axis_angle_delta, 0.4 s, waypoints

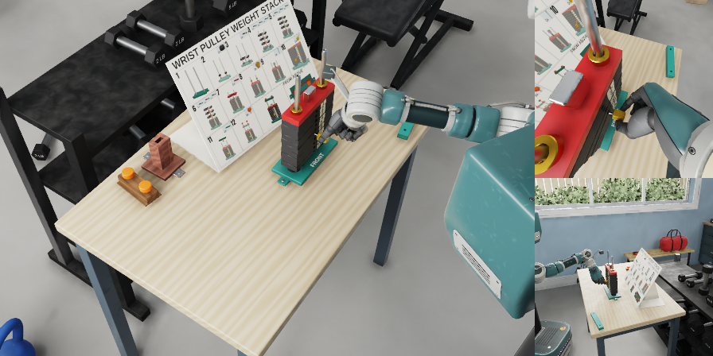R 603 4 102, 26 47 -84, 47 -82 -32, 8, tips 15 31 124, 16 64 125, 6 43 74, -10 40 66, -21 39 59. Base. Camera -263 581 1108, 60 -29 -75, -44 -90 0

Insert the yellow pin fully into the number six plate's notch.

position: 0.0 0.0 0.0; gripper: 0.0; thumb: 0.1 1.5 -0.5; index: 0.2 -1.4 -0.5; middle: 0.0 0.0 -0.2; ring: 0.0 0.0 -0.2; little: 0.0 0.0 -0.1
base: 0.0 0.0 0.0
